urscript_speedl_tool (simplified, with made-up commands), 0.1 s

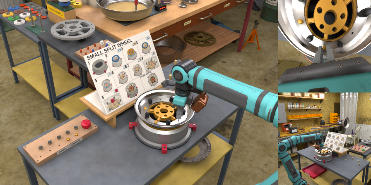R 190 868 992, 0 100 0, 36 0 93, 13. Base. Camera 986, 1 60 80, 100 -2 0

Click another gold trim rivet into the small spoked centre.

speedl(in_tool([0.001, 0.000, 0.024, 0.00, 0.00, 0.00]), a=5)
rq_move(235)
set_base([0.000, 0.000, 0.00])
